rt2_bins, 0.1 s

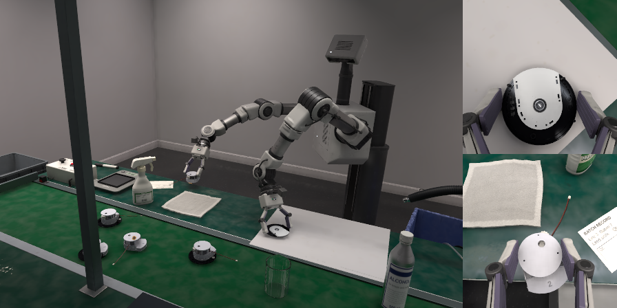R 772 141 73, 34 66 -67, 89 -45 0, 52. L 450 553 14, -20 56 -81, 94 33 0, 88. Camera 715 1667 672, -7 -95 -31, -100 7 3

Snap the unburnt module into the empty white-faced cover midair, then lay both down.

0 128 128 128 128 128 128 143 128 128 135 128 128 128 46
